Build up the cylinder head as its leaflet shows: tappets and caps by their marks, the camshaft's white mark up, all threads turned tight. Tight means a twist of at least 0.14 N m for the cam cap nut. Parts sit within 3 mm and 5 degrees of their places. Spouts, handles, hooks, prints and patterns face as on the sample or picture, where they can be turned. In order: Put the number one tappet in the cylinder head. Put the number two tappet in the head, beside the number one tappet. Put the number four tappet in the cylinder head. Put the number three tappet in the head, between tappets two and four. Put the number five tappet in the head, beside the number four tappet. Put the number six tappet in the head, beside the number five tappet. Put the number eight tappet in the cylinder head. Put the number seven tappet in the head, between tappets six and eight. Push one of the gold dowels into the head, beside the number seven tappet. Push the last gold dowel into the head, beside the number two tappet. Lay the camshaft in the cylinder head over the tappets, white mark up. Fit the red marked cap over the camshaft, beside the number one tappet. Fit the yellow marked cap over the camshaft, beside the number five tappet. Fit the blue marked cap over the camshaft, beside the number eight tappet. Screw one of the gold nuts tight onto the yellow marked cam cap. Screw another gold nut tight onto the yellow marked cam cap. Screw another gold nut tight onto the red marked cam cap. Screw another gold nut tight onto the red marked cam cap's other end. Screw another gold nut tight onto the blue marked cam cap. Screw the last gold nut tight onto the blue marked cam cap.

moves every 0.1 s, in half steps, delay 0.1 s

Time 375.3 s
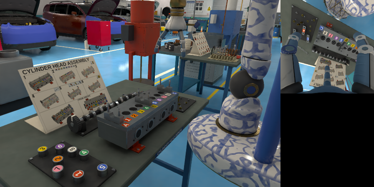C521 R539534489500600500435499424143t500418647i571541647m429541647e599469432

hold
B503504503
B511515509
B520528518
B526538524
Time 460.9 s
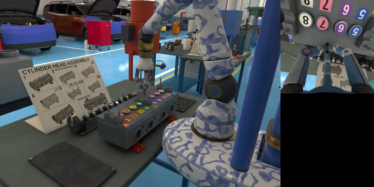C521 R507581494500600500420500440007t500489646i509505646m489506646e549474439

R502502498t500509495i488494493m511492493
R502508498t500511494i486493492m513491492
R502510498i486493491
R502512500m514491491
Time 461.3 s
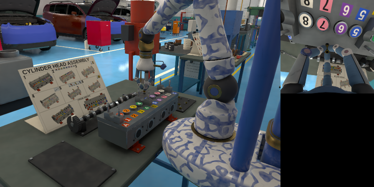C521 R507581493500600500420500440007t500489646i509505646m489506646e549474439

R500512500
R500510500
R500506500
hold
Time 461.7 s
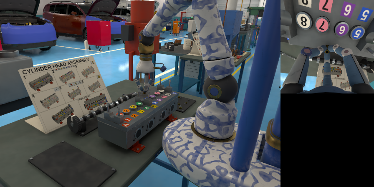C521 R508584493500600500420500440007t500489646i509505646m489506646e548474439

hold
R500500500t500505497i493496496m507496496
R500498500t500499500i499500500m501500500
R500498500i501500500m499500500
R500496500t500499500i501501500m499501500
R500492502t500498500i502501500m498501500
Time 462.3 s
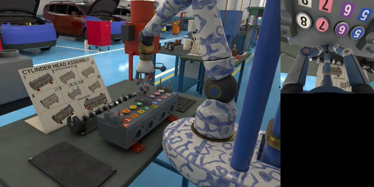C521 R508583493500600500420500440010t500488646i510506647m487507646e548474439

R498486502t500498500
R498476500t500498500i502501500m498501500
R500470500t500503500i497499500m502499500
R500476500t500505500i496498500m504498500
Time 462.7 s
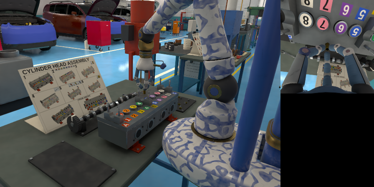C521 R507580493500600500420500440014t500485646i512507647m486508646e549474438

R500488500
R500498500t500505500i495497500m504498500
R500502500t500505500i495497500m504498500
R500506500t500505500i495497500m504498500
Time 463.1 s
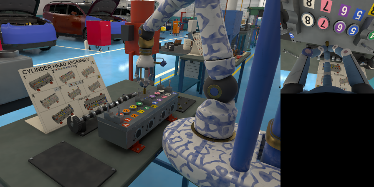C521 R507578493500600500420500440003t500492647i507504647m490506647e551473437

R500508500m504497500
R500510500m505497500
R500514500t500505498i494496497m504497498
R500518500t500506497i493495495m505497496
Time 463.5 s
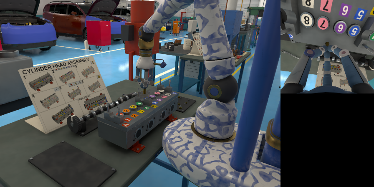C521 R507579493500600500420500440000t500493648i506504648m493504648e550473438

R500522500t500510495i488493492m510494493
R500526500t500522486i474484478m525486480
R500530500t500531477i464478464m535480466
R500534500t500531477i462477462m536480465
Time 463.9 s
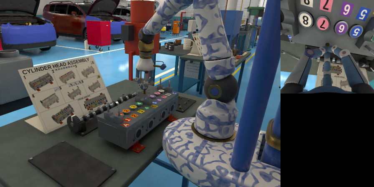C521 R507582494499600500420500440000t500495647i505504647m493504646e549474439

R500534500
R500536500
R500534500
hold
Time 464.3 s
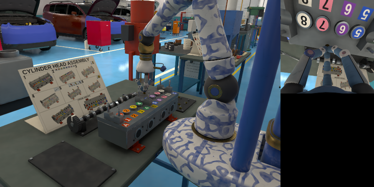C521 R507583493499600501420500440000t500495647i505504647m493504646e548474440

hold
R500502500
R500472500t500530477i463477463
R500430500t500521484i473483475m527485476
R506402503t500500495i495495492m506497493
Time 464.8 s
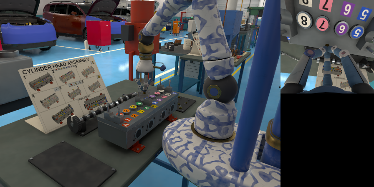C521 R507582494500600500420500440000t500496646i504504647m494504646e549474439

R527416527t500486500i512505499m490506500
R550442551t500486501i513507500m488507501
R566472569
R573496576t500495501
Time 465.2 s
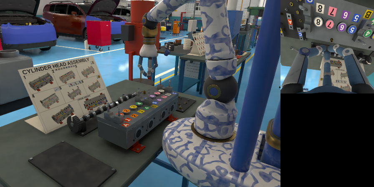C521 R513565499499600500420499440013t500485646i512507645m488507645e555472435

R575514578
R575522576
R575526574
R575530576
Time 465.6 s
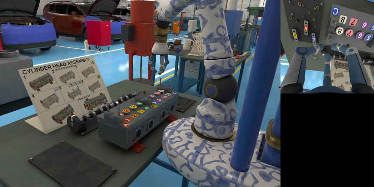C521 R528566515499600499420499440025t500480647i518510646m482510646e555474444

R573534576
R570540573
R566550569
R564560565
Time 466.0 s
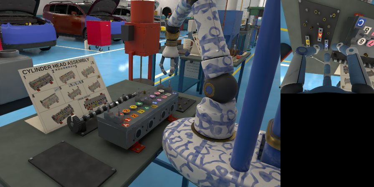C521 R544573531499600499420499440026t500480647i518511646m482510646e554479456

R555572556
R543582546e499546561
R525586529
R509582513
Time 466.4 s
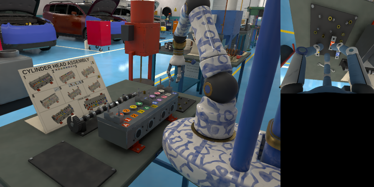C521 R556588543499600499420499440026t500480647i518511646m482510646e555488471

R502568502
R500550500500500500500
R498526500
R498508500
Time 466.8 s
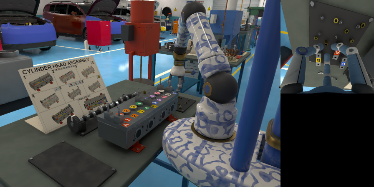C521 R558603545499600499420499440026t500480647i518511646m482510646e555495477

hold
hold
R502516504
R503532506
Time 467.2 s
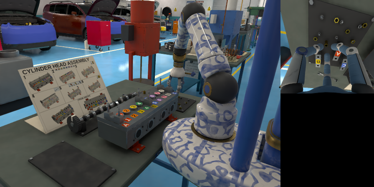C521 R557604545499600500420499440026t500480647i518511646m482510646e554495478

R503538506
R502532502t500503500i498499500m502499500
R500518500t500505500i497498500m504498500
R500508500t500505500i497498500
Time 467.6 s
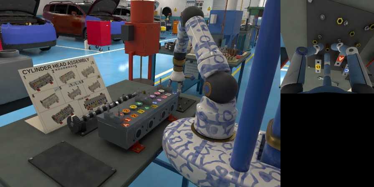C521 R558611546499600499420499440025t500480647i517510646m482510646e555499481

Rt500505500i496498500m504498500
Rt500505500i496498500m504498500
Rt500505500i496498500m504498500
Rt500505500i496497500m504498500
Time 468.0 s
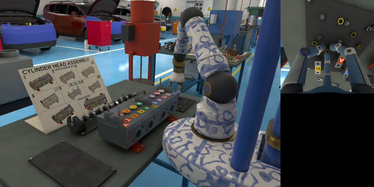C521 R558612546499600500420499440014t500487647i513508646m487508646e555499482

Rt500505500i496497500m504498500
Rt500502498i497498498m503498498
Rt500505496i493496495m507496495
Rt500508495i489494493m511493493
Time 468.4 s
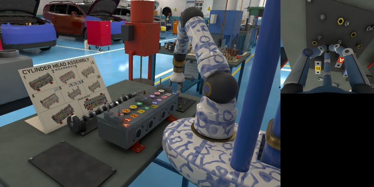C521 R558612546499600500420499440009t500490647i511507647m489507647e555499482

Ri490494494m510494494
hold
hold
R500470498
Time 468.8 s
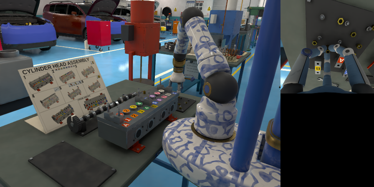C521 R558612546499600500420499440007t500490646i511506646m489506646e555499482

R500438498
R500412498
R498398498
R493392491e497460454
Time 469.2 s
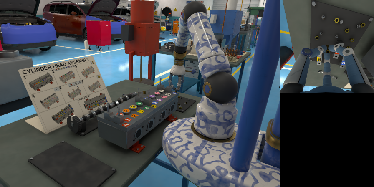C521 R558598546499600500420499440007t500490646i511506646m489506646e555494477

R486392481
R472398469
R461410454
R449424439
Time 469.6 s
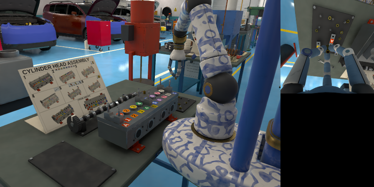C521 R554576541499600500420500440007t500490646i511506646m489506646e555485466

R440440428
R433458421
R431472419
R426482416
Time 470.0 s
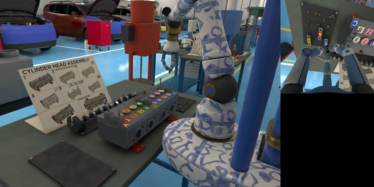C521 R541564526499600500420500440007t500490646i511506646m489506646e556476451

R426490414
R426498414
R428504415
R426506416
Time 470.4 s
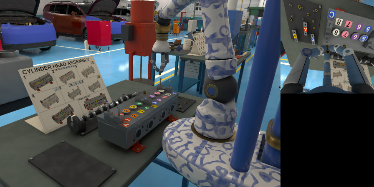C521 R525563507500600500420500440007t500490646i511506646m489506646e557472438

R426504416500500500500
R426504414
R428506415
R428508415
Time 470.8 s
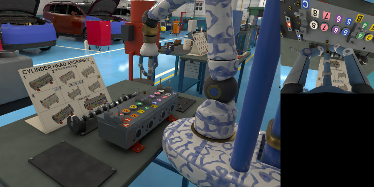C521 R510564489500600500420500440007t500490646i511506646m489506646e559470431

R426508416
R428512413
R428516415
R428520417
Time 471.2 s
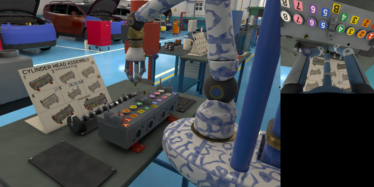C521 R494566470501600500420501440007t500490646i511506646m489506646e556470428

R431526421
R442538432
R456548449
R475550471m510495494
